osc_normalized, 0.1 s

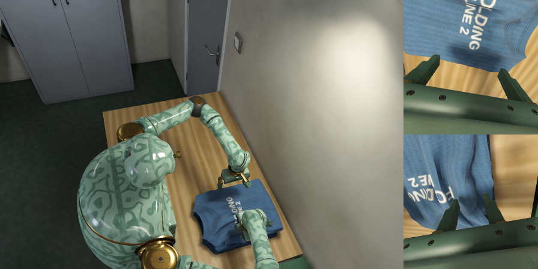R 417 -95 124, 0 23 -97, 0 -97 -23, 44. L 438 87 191, 0 0 -100, -100 -1 0, 110. Base. Camera 37 -512 1381, 23 59 -77, 95 -30 5

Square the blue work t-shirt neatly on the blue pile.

[0.000, -0.002, -0.025, 0.063, -0.002, 0.001, 0.24, 0.000, 0.000, 0.000, 0.000, 0.000, 0.000, -1.00, 0.000, 0.000, 0.000]
